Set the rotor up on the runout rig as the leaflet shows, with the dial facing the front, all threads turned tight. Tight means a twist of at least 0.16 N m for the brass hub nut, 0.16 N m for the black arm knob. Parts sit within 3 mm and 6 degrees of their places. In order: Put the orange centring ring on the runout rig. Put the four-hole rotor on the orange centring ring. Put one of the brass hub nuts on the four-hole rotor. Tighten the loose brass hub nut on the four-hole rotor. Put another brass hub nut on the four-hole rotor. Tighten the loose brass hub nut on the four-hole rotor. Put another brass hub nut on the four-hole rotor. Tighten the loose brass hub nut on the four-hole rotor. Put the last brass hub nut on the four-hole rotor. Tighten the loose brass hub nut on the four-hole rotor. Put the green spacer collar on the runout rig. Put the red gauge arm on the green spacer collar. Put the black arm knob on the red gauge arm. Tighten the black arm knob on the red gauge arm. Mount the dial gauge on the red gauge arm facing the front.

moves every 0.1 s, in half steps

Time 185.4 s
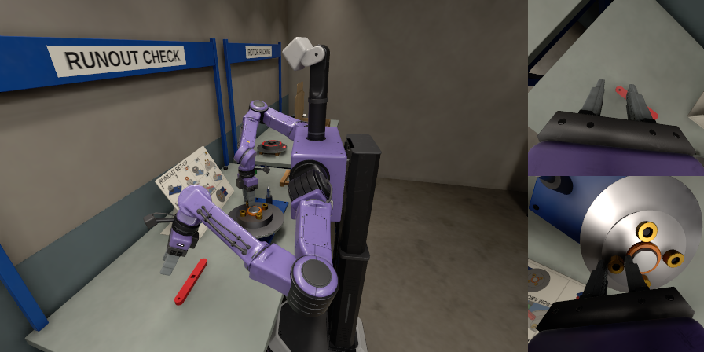C526 R478647489500600500551500414033e490566568 L426631383451587489478500598040e518604341

R500500500500508500484
R500500500500522500500
R500500500500560500500
R500500500500598500500e498520509
R500500500500622500500
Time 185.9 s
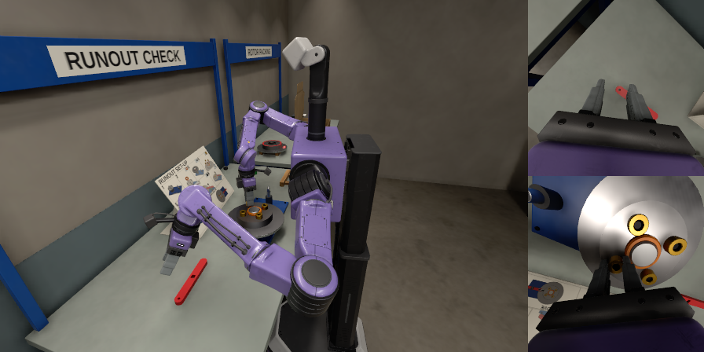C526 R478647489500600500520500402025e490567568 L426631383451587489478500598040e518604341

R500500500500630500500
R499500502500630500500
R499500502500630500500
R499500502500630500500
R499500502500632500500
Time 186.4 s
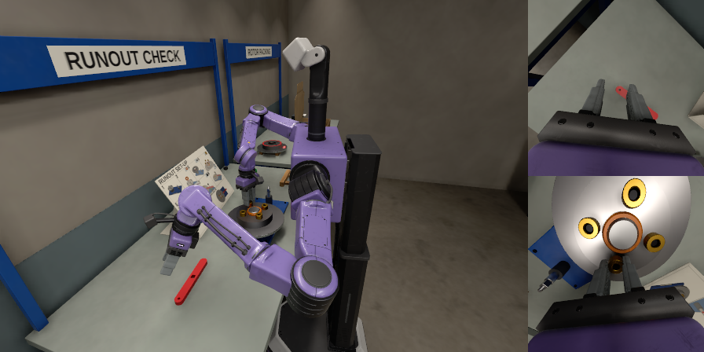C526 R478647489500600499426499433025e489572570 L427631383451587489478500598040e518604341

R499500502500632500500
R499500502500630500500
R499500502501630498500e495528503
R500500503501630498500
R500500503500632500500
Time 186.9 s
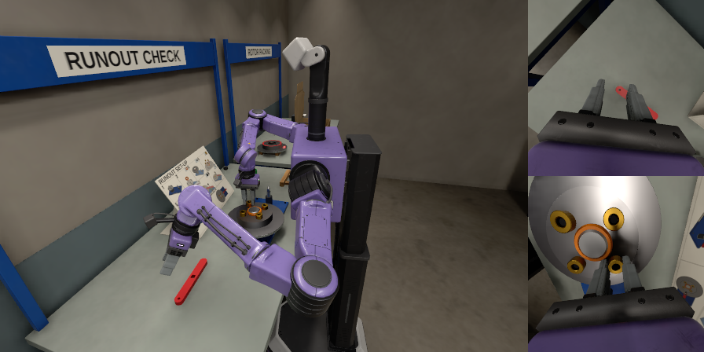C526 R478647489499600500405499530025e489577571 L426631383451587489478500598040e518604341

R500500503500632500500
R500500503500630500500
R502500501500630500500
R502498501501630498500
R502498501501630498500
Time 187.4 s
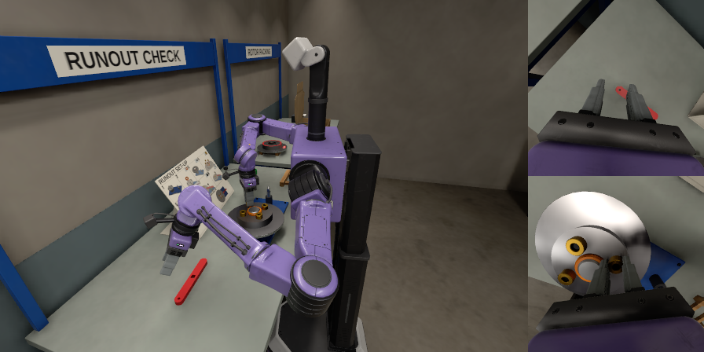C526 R477647489499600501478499598025e488583572 L426631383452587489478500598040e518604341

R502498501500630500500e499536504
R502498501500632500500
R502498501500632500500
R502498501500630500500
R500498500498630499500
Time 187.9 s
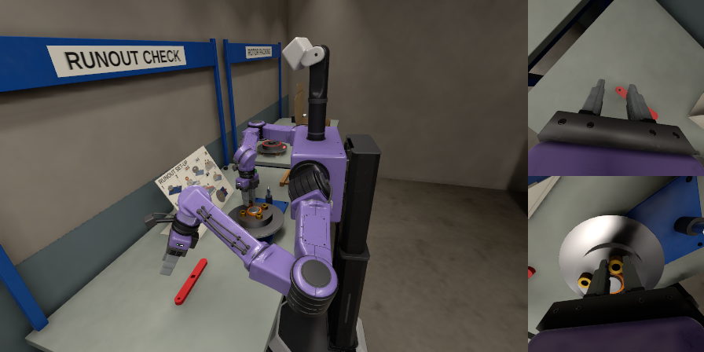C526 R477647489500600501574500568025e488591572 L426631383452587489479500598040e518604341

R500498500500630497500
R501498498501630498500
R500498500500622500500
R500498500500584500500
R500498500498542499500
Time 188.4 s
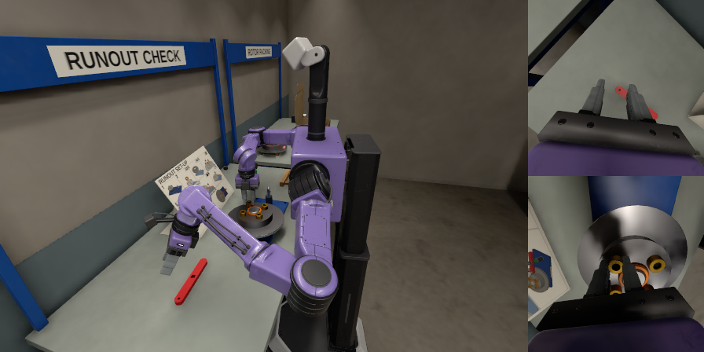C526 R478648490500600501598500480025e488598572 L426631383451587489479500598040e518604341

hold
hold
hold
R500498500500490500510
R500498500500476500508
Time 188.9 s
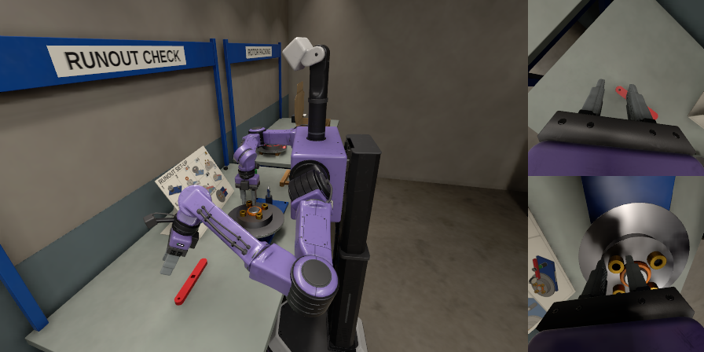C526 R478647490500600500597500478035e488599572 L426631383451587489478500598040e518604341

R500500500500438500500
R500500500498402499500
R500500500500378500500
R500500500500372500500
R503500500500370500500
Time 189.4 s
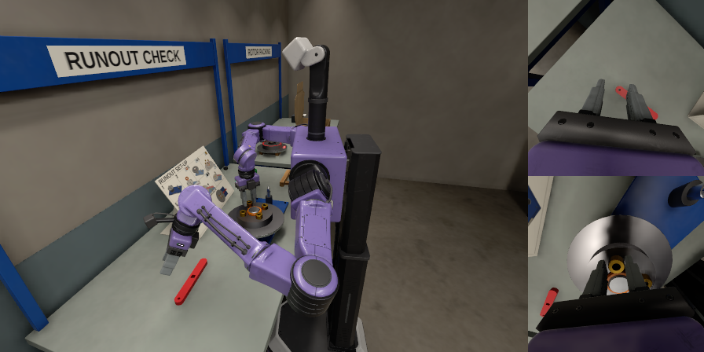C526 R477647489500600501583500556033e488592572 L426631383451587489478500598040e518604341

R502498501500370500500
R502498501500370500500e500472497
R500498500500370500500
R500500500498370499500
R500500500497370500500
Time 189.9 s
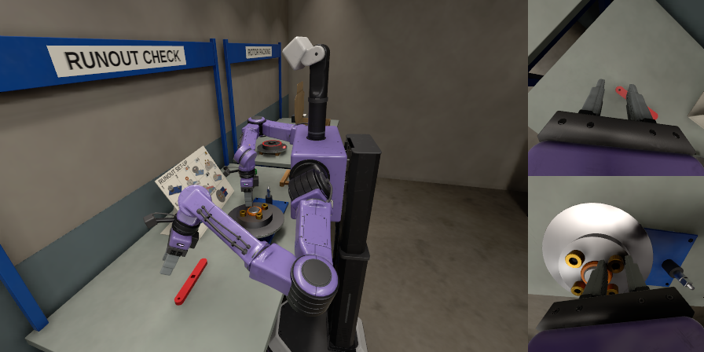C526 R478647489500600501494499600033e488585572 L426631383451587489478500598040e518604341

R500500500499370502500
R500498500499370502500
R500498500500370500500
R500500500500370500500
R500500500500368500500
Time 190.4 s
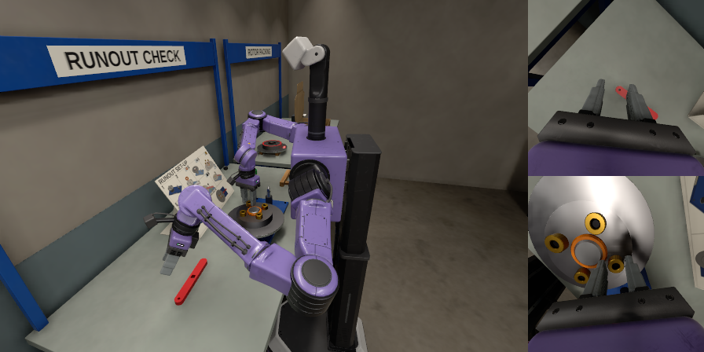C526 R478647489499600500411499545033e488577571 L426631383451587489478500598040e518604341

R500500500500368500500e503484497
R500498500498370499500
R500498500498370499500
R499498502500370500500
R500500500499370502500
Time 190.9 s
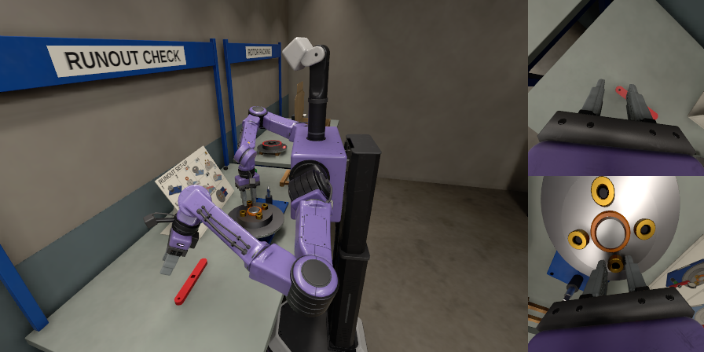C526 R477647489500600500416499445033e489573570 L426631383451587489478500598040e518604341

R502500501500370500500
R500500500500370500500
R500500500500370500500
R500500500498370499500
R502498501500370500500
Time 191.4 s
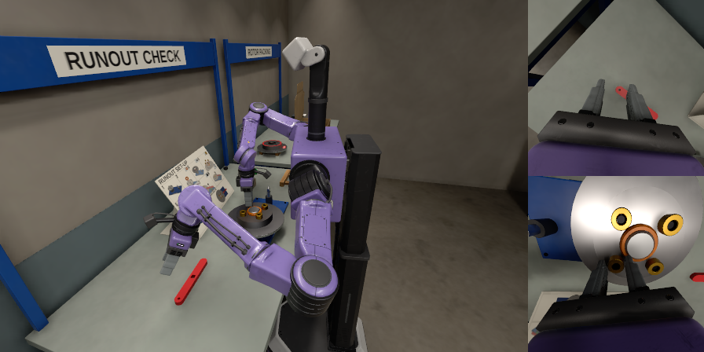C526 R478647489500600499505499400033e490568569 L426631383451587489478500598040e518604341

R500500500500376500500
R502500501500416500500
R500500500500460500500
hold
R500500500500498500500
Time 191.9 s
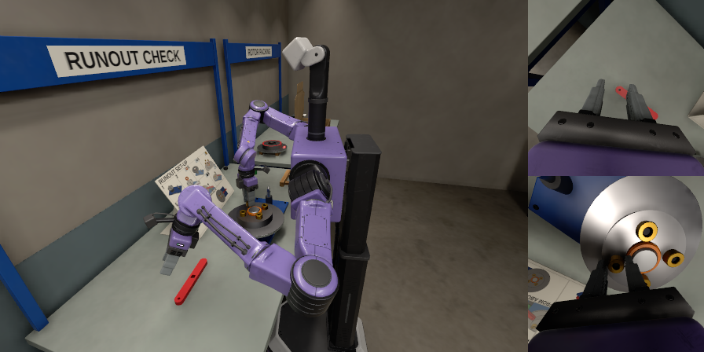C526 R478647489500600500551500414033e490566568 L426631383451587489478500598040e518604341

hold
hold
R500500500500510500484
R500500500500524500500
R500500500500560500500
R500500500500596500500e498518509
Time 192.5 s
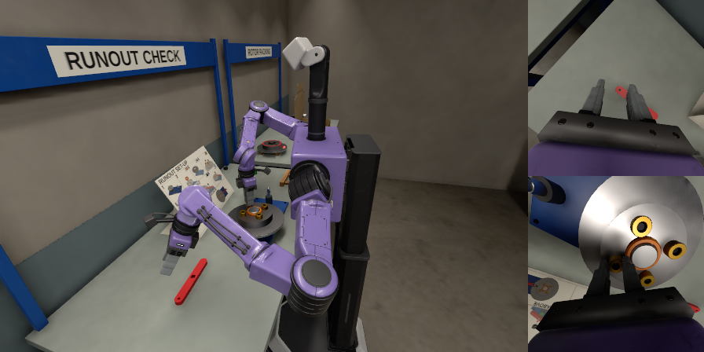C526 R478647489500600500529500404025e490566568 L426631383451587489478500598040e518604341

R500500500500622500500
R500500500500630500500
R500500500500632500500
R500500500500630500500
R500500500501630498500
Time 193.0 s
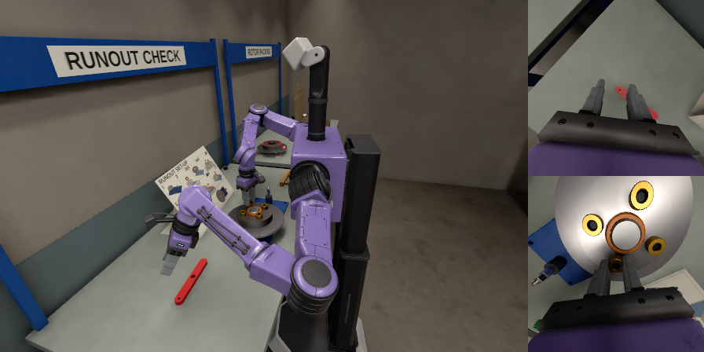C526 R478647489500600499433499426025e490570570 L426631383451587489478500598040e518604341

R500500500501630498500
R500500500501632498500
R500500500500630500500e496528507
R500500500500630500500
R500500500500630500500
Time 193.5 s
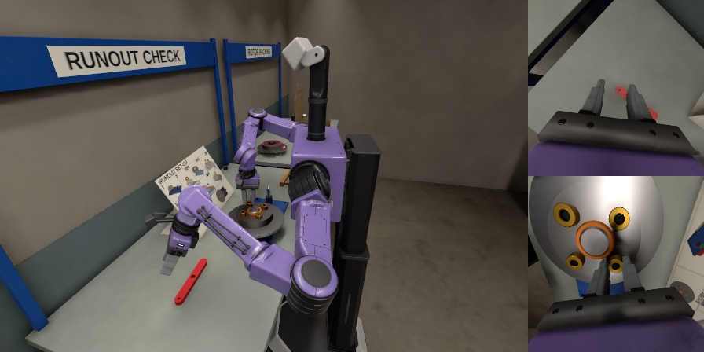C526 R478647489499600500402499520025e489575571 L426631383451587489478500598040e518604341

R500500500500632500500
R500500500500632500500
R500500500500630500500
R500500500500630500500
R500500500500630500500
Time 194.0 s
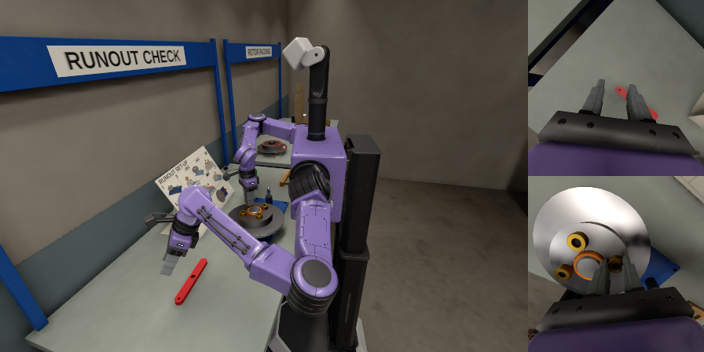C526 R478647489499600500468499595025e488581571 L426631383451587489478500598040e518604341

R500500500500630500500
R500500500500630500500e499536507
R500500500501632498500
R500500500501632498500
R500500500500630500500
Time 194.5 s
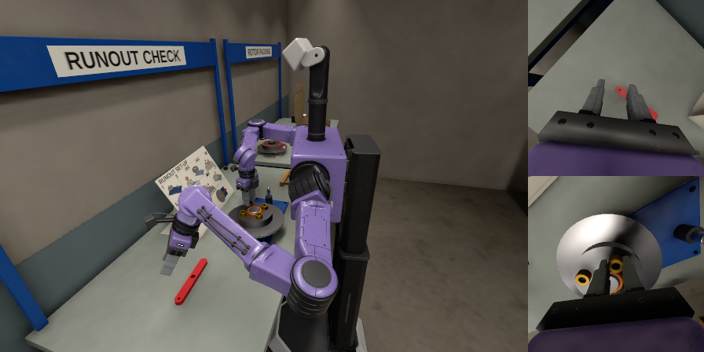C526 R478647489500600501566499575025e488588572 L426631383451587489479500598040e518605341

R500500500500630500500
R500500500500630500500
R500500500498630499500
R500500500498622499500
R500500500500584500500
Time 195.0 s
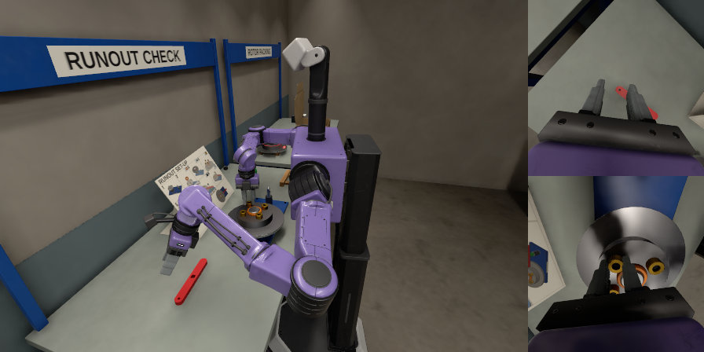C526 R478647489500600500599500485025e488596572 L426631383451587489478500598040e518605341

R500500500500542500500
hold
hold
hold
R500498500500490500510
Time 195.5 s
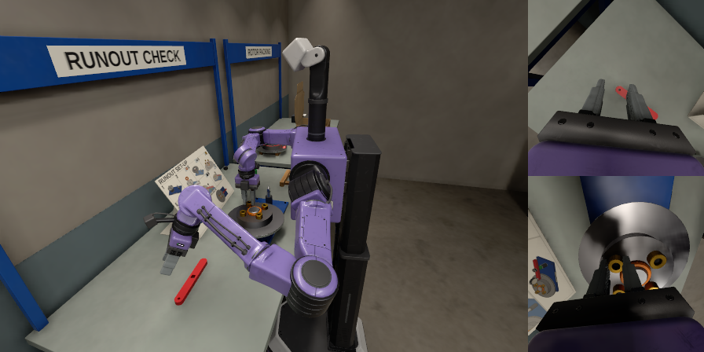C526 R478647489500600500597500475026e488598572 L426631383451587489478500598040e518605341

R500498500500476500508
R500500500500440500500
R502500501500402500500
R502500501500378500500
R500498500500370500500
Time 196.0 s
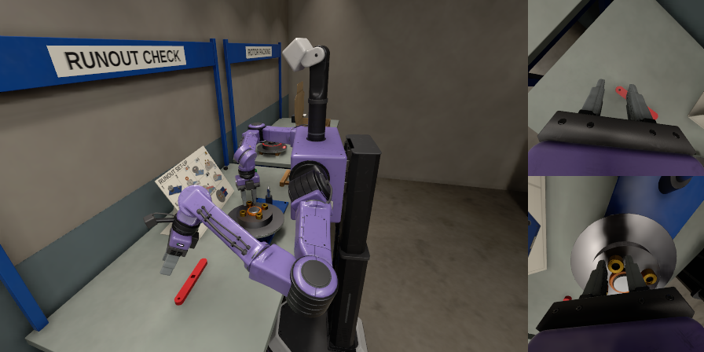C526 R478647489500600501593500538033e488593572 L426631383451587489478500598040e518605341

R500500500500370500500
R500500500500370500500e500470500
R500500500498370499500
R500498500498370499500
R500498500499370502500
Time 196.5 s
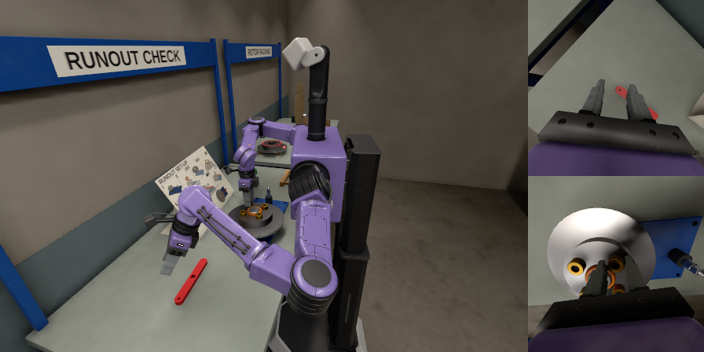C526 R477647489500600501514499599033e488585572 L426631383451587489478500598040e518604341

R500498500499370502500
R500500500500370500500
R500500500500370500500
R500500500500370500500
R500498500497370500500
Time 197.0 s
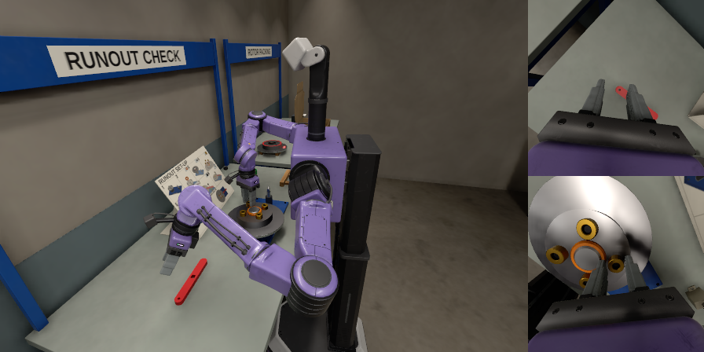C526 R478647489499600500422499562033e488578571 L426631383451587489478500598040e518604341

R500498500498370499500e503482500
R499498502500370500500
R499500502500370500500
R500500500499368502500
R501500498498368499500
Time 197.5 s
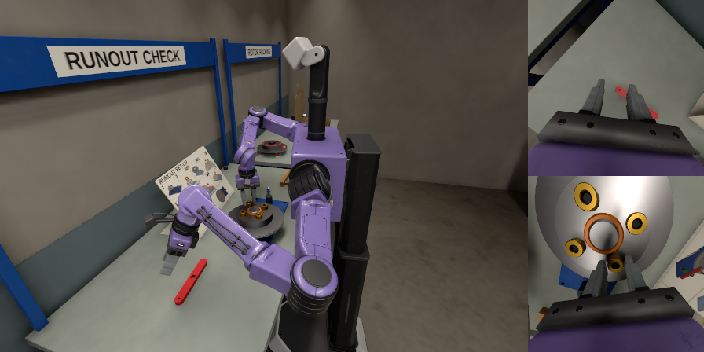C526 R477647489499600500407499464033e489573570 L426631383451587489478500598040e518604341

R502500501500370500500
R500500500500370500500
R500498500500370500500
R500498500498370499500
R502500501498370499500
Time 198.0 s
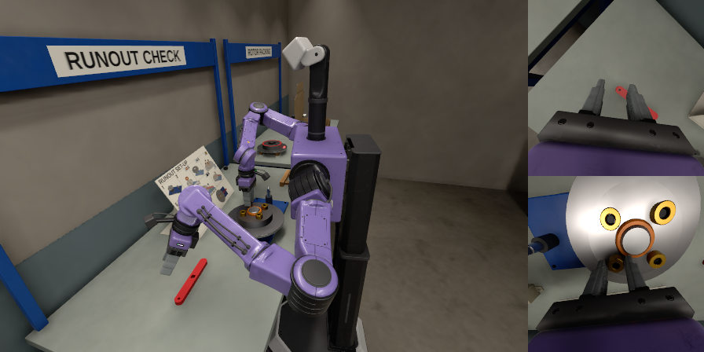C526 R478647489500600500484500401033e490568569 L426631383451587489478500598040e518604341

R500500500500370500500e501492498
R502500501500376500500
R500500500500416500500
R500500500500460500500
hold
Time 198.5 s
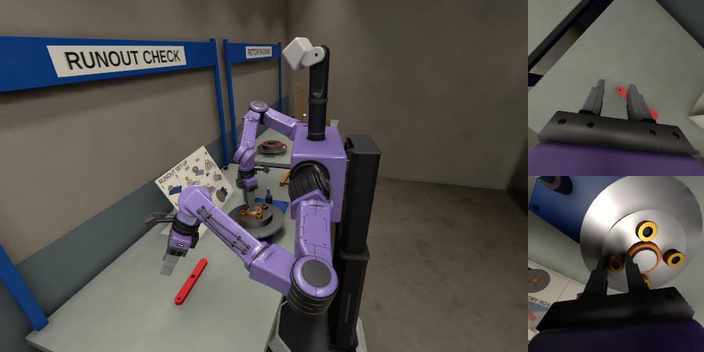C526 R478647489501600500550500414033e490566568 L426631383451587489478500598040e518604341

hold
hold
R500500500500508500484
R500500500500522500500
R500500500500560500500
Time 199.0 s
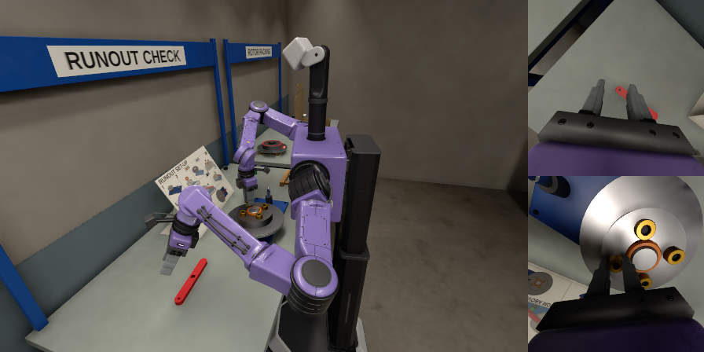C526 R478647489501600500543500410025e490566568 L426631383451587489478500598040e518604341

R500500500500598500500
R500500500500622500500
R500500500500630500500
R500500500500630500500
R500500500500630500500
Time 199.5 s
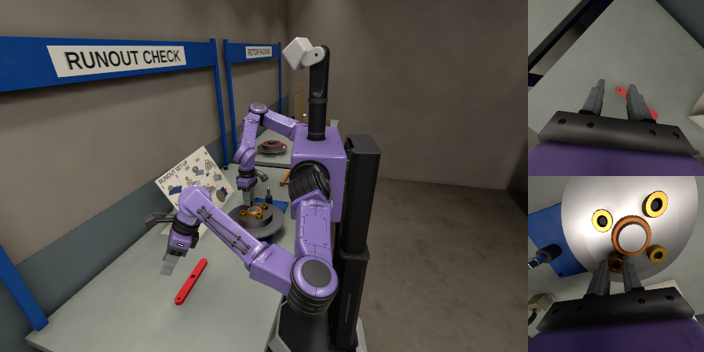C526 R478647489500600499450499413025e490569569 L426631383451587489478500598040e518604341

R500500500500630500500
R500500500501632498500
R500500500501632498500
R500500500500630500500e496526507
R500500500500630500500
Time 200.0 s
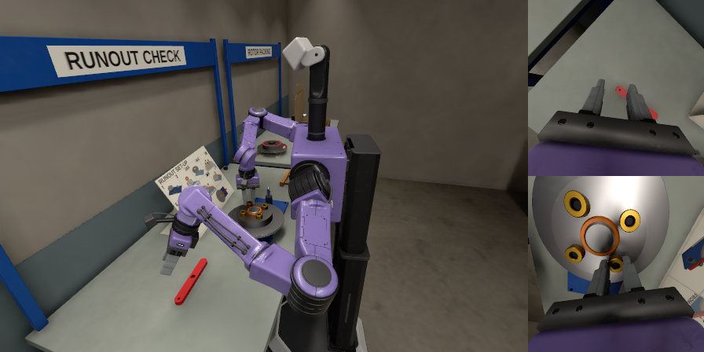C526 R478647489499600500400499499025e489573570 L426631383451587489478500598040e518604341

R500500500500630500500
R500500500500632500500
R500500500500630500500
R500500500500630500500
R500500500500630500500
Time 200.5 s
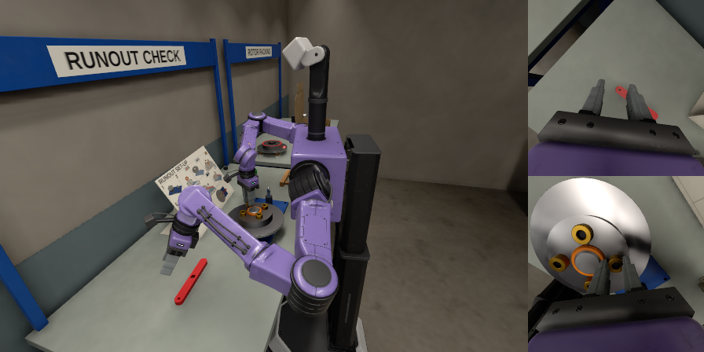C526 R478647489499600500449499586025e488579571 L426631383451587489478500598040e518604341

R500500500501632498500
R500500500501632498500e498534506
R500500500500630500500
R500500500500630500500
R500500500500630500500
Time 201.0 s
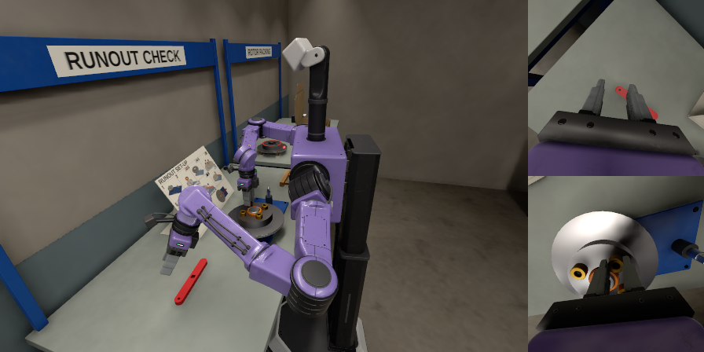C526 R478647489500600501549500587025e488586572 L426631383451587489479500598040e518605341

R500500500500630500500
R500500500501630498500
R500500500501630498500
R500500500500632500500
R500500500500624500500
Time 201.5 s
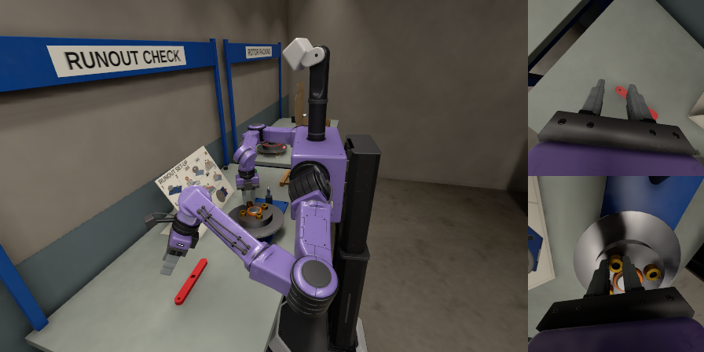C526 R478647489500600501600500502025e488594572 L426631383451587489478500598040e518605341

R500500500498584499500
R500498500498540499500
hold
hold
hold
R500498500500492500510
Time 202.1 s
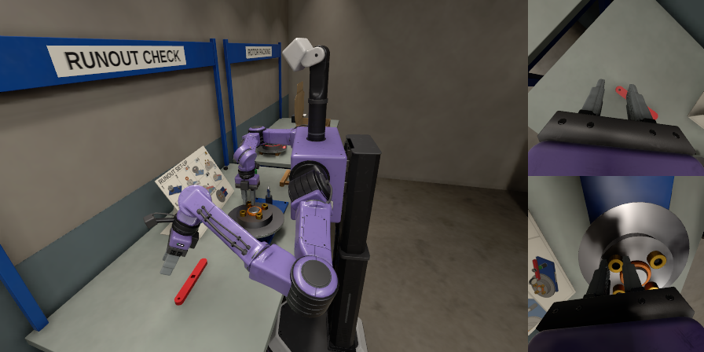C526 R478647489500600500597500475025e488597572 L426631383451587489478500598040e518605341

R500498500500476500508
R500500500500440500500
R502500501500402500500
R502500501500378500500
R502500501500370500500e498472499
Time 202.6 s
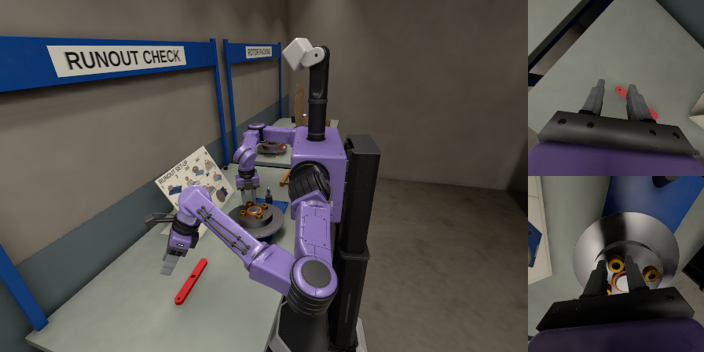C526 R478647489500600501596500528033e488592572 L426631383451587489478500598040e518605341

R500500500500370500500
R500498500498370499500
R500500500500370500500
R500498500499370502500
R500500500499370502500
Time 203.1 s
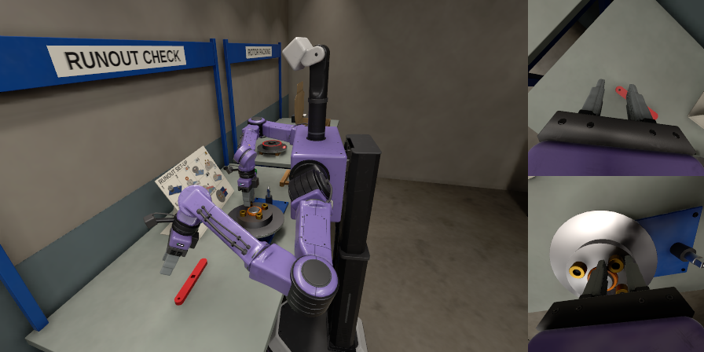C526 R478647489500600501524499597033e488585572 L426631383451587489478500598040e518604341

R500498500500370500500
R500498500500370500500
R500500500500370500500
R500500500498370499500
R500500500498370499500
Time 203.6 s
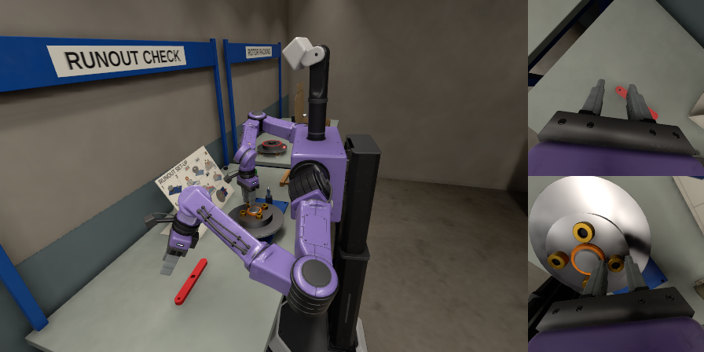C526 R478647489499600500429499570033e488578571 L426631383451587489478500598040e518604341

R500498500500370500500
R500498500499370502500e504482498
R500498500499368502500
R502500501498370499500
R500500500500370500500
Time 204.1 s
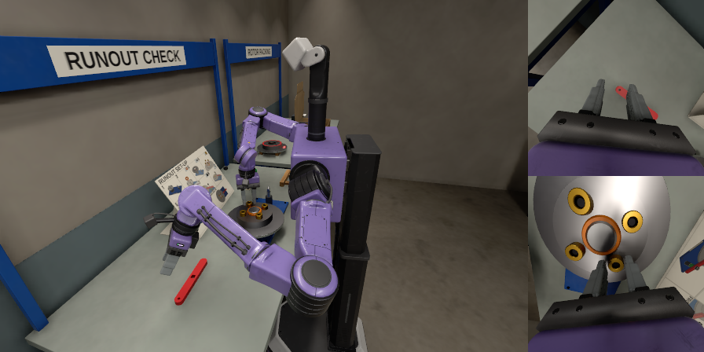C526 R478647489499600499404499473033e489573570 L426631383451587489478500598040e518604341

R500500500500370500500
R500498500500368500500
R502500501500370500500
R500500500500370500500
R500500500500370500500
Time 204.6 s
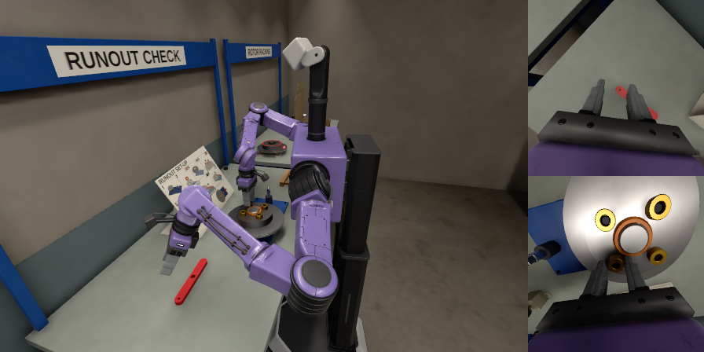C526 R478647489500600500474500403033e490568569 L426631383451587489478500598040e518604341

R499500502500370500500
R502500501500378500500
R500498500500416500500
R500500500500458500500
R500500500
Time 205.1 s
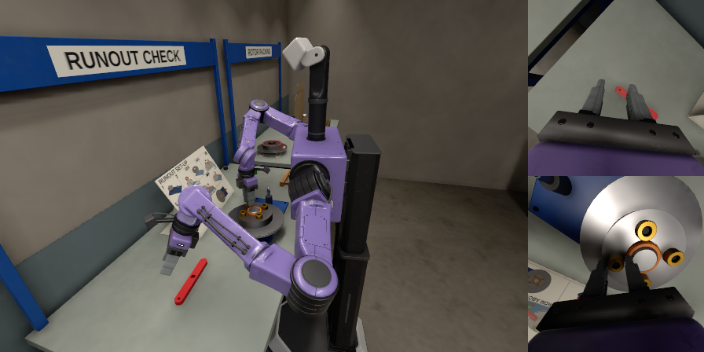C526 R478647489500600500550500414033e490565567 L426631383451587489478500598040e518604341

hold
hold
R500500500500508500484
R500500500500522500500e497510503
R500500500500558500500
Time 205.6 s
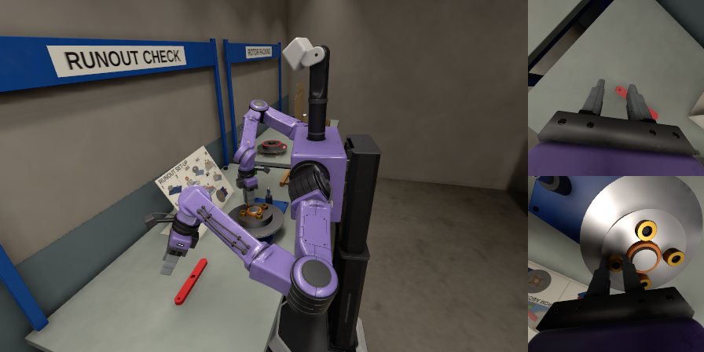C526 R478647489500600500547500412025e490565568 L426631383451587489478500598040e518604341

R500500500500596500500
R500500500500620500500
R500500500500628500500
R500500500500630500490
R500500500500630500500
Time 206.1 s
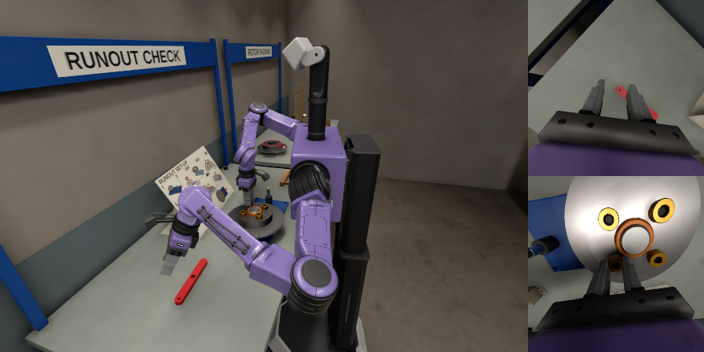C526 R478647489500600500461499408025e490569569 L426631383451587489478500598040e518604341

R500500500500630500500
R500500500500630500500
R500500500498630499500e498524509
R500500500498630499500
R500500500500630500500
